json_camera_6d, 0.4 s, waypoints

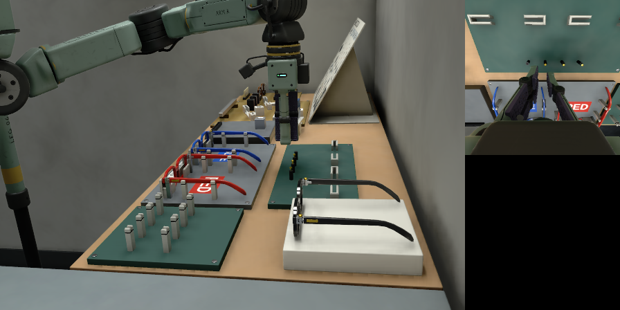R 105 -41 925, 6 95 30, -20 30 -93, 16. Camera 1119, -7 -95 -30
{"arm": {"position": [0.105, -0.041, 0.925], "rotation": [0.977, 0.002, -0.212, -0.202, 0.304, -0.931], "gripper": 0.016}}

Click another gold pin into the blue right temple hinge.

{"arm": {"position": [0.113, -0.030, 0.921], "rotation": [0.977, -0.002, -0.214, -0.203, 0.304, -0.931], "gripper": 0.016}}
